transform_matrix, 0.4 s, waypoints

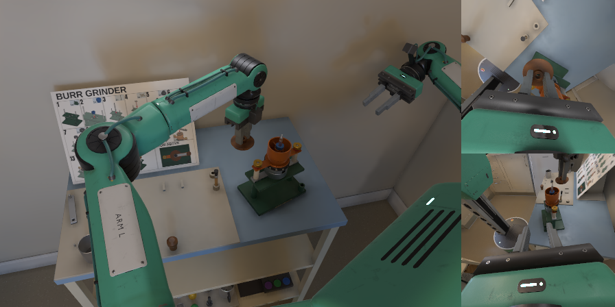R 665 -347 303, -31 82 -47, 93 36 1, 36. L 674 23 229, 0 0 -100, 64 -77 0, 22. Base. Camera 26 197 841, 69 -15 -71, -18 -98 3
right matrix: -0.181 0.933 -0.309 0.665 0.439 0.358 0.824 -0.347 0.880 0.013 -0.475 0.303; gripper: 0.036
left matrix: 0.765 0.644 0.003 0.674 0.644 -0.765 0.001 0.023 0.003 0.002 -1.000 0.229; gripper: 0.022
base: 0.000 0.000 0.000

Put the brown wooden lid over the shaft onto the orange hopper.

right matrix: -0.181 0.934 -0.309 0.665 0.440 0.358 0.823 -0.347 0.879 0.013 -0.476 0.304
left matrix: 0.766 0.643 0.003 0.644 0.643 -0.766 -0.001 -0.071 0.002 0.002 -1.000 0.297; gripper: 0.000
